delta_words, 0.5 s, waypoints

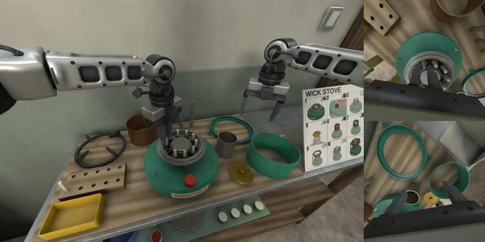R 274 269 427, 0 100 0, 89 0 -45, 90. L -53 297 341, 0 100 0, 64 0 77, 17. Base. Camera 452, 0 58 82, 100 0 0

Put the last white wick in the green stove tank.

R right 0 L left 82 up 13 near 34 tipaway 0 open 9 B500500500
